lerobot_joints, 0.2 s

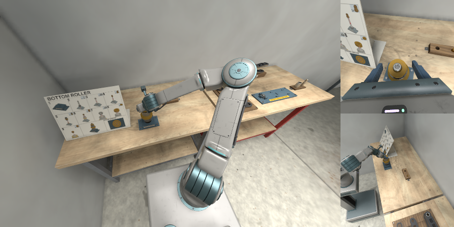R joints 44 49 85 131 70 -48 88, 543 177 172, 64 23 -73, 34 -94 0, 82. Torso joints 540. Base. Camera 0 132 699, 64 -15 -75, -23 -97 0
{"j1.pos": 44.2, "j2.pos": 49.4, "j3.pos": 84.9, "j4.pos": 130.8, "j5.pos": 69.8, "j6.pos": -47.6, "j7.pos": 87.6, "grip.pos": 74, "t1.pos": 540.4, "forward.pos": 0.0, "left.pos": 0.0, "turn_left.pos": 0.0}

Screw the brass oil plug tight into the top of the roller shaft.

{"j1.pos": 46.6, "j2.pos": 48.3, "j3.pos": 87.8, "j4.pos": 126.3, "j5.pos": 79.4, "j6.pos": -44.2, "j7.pos": 75.5, "grip.pos": 72, "t1.pos": 540.4, "forward.pos": 0.0, "left.pos": 0.0, "turn_left.pos": 0.0}
